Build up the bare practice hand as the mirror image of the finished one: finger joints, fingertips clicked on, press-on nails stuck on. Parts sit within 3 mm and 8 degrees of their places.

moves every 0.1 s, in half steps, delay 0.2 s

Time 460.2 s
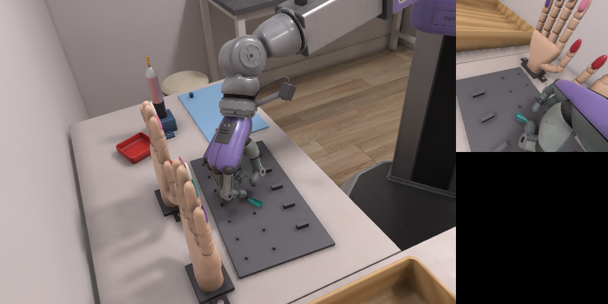C538 R500625379525596491436510423004t517531604i518564605m506536587r491531579l482532570e524571420

R516516486
R516520486
R509520491
R505518497
R502514500498500500500
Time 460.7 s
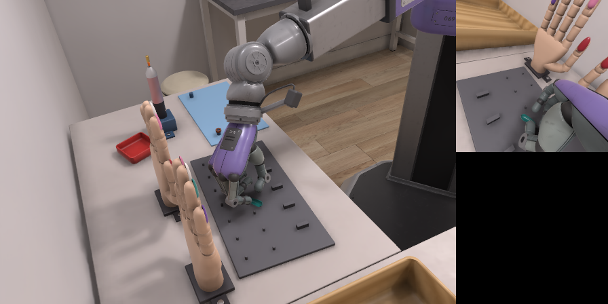C538 R502628377525596491436509423004t517531604i518564605m506536587r491531579l482532570e525573418

R502508500
hold
hold
hold
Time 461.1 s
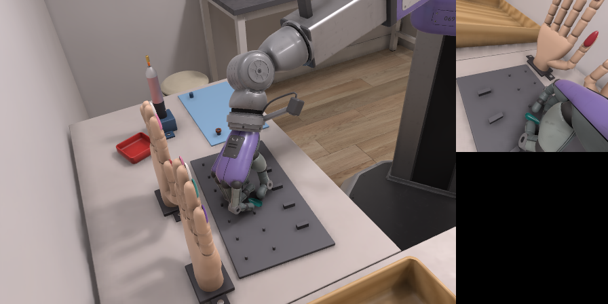C538 R502631377525596490436509423004t517531604i518564604m506536587r491531579l482532570e526576418

Ri499501501
R502502502
R502504502
R502506502t500503500i500497500
R502508502t500505500i500496500
hold
Ri500497501
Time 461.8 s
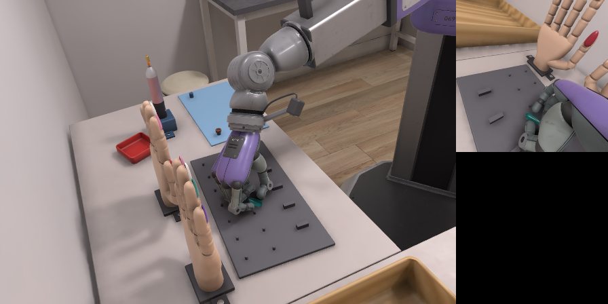C538 R502631377525596490436509423003t517532604i518563604m506536587r491531579l482532570e526576418

Rt500502500i500497500
Rt500502500i500497500
Rt500503500i500502501
Rt500503501
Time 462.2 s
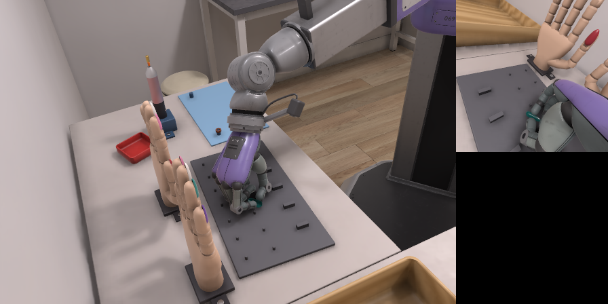C538 R503631377525596490436509423000t518536604i519557603m506536587r491531579l482532570e526577418

Rt500501501i500501501
Rt500499500i500499500
R500500500t500499500i500499500
R500498500
